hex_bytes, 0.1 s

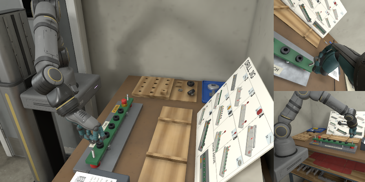R -145 429 485, 0 100 1, 90 0 -44, 9, tips 15 24 91, 15 53 92, 6 38 54. Base. Camera 534, -2 48 88, 100 4 0

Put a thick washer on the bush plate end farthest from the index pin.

7FF7FE81C800800800FFF800800800800800800800800800800800800
